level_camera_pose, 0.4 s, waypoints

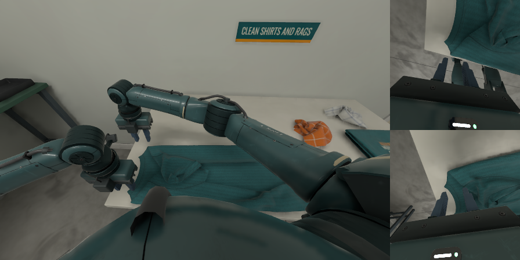R -216 410 350, 0 100 -1, 100 0 1, 37. L -217 412 157, 0 100 0, 100 0 -1, 34. Base. Head -14 46. Camera 1325, 0 72 70, 100 0 0
R446602337500600499600500501037 L446603289500600500600500499034 B500500500 E500500

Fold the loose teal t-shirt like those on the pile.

R446613337 L446613289500600500600500499034
